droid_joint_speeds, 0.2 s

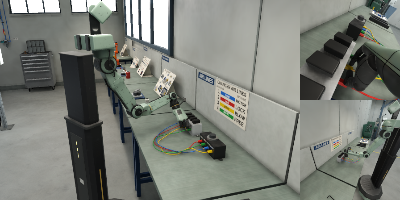R joints 12 23 78 -37 -99 108, 615 -242 38, 24 -8 -97, -52 -85 -6, 9, tips 22 36 127, 24 72 130, 8 54 75, -13 52 67. Torso joints 725. Base. Camera -818 -1240 848, 68 66 -32, 69 -73 -3

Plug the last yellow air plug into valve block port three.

[-0.02, -0.06, 0.37, -0.05, -0.21, -0.17, 0.89, 0.001, -0.005, 0.003, -0.002, 0.006, 0.001, 0.000, 0.000, 0.000, 0.000, 0.000, 0.000, 0.000, 0.000, 0.000, 0.00]
